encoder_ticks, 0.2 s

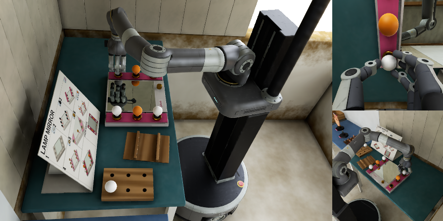R joints -11 80 -84 99 51 99 169, 501 -355 934, 0 0 -100, 29 96 0, 47, tips 0 -29 175, 30 22 176, 0 41 180, -30 20 176. Torso joints 813. Base. Camera 745 837 1923, -29 -62 -73, -94 31 11
1926,2963,1097,3175,2630,3174,3975,47,0,-29,175,30,22,176,0,41,180,-30,20,176,813,0,0,2048

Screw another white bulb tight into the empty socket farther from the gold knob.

1912,2929,1087,3181,2592,3179,3946,56,0,-38,176,30,33,178,0,41,179,-30,33,178,813,0,0,2048
